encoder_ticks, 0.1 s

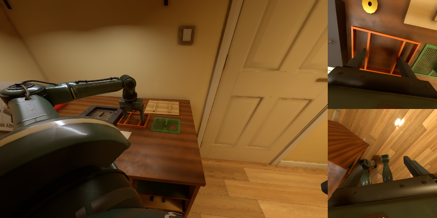R joints 111 45 -89 114 -70 98 -110, 384 -162 167, 0 0 -100, 0 -100 0, 110. L joints 75 101 -79 109 91 -86 44, 313 516 26, 0 0 -100, 59 -81 0, 81. Torso joints 246. Base. Head 45 34. Camera 92 63 413, 59 58 -56, 71 -71 0
3312,2563,1035,3345,1254,3166,802,110,2904,3194,1151,3283,3086,1070,2553,81,246,0,0,2048,2559,2436

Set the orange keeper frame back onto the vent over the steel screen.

3312,2563,1035,3345,1254,3166,802,110,2917,3195,1182,3283,3098,1027,2552,71,246,0,0,2048,2559,2436
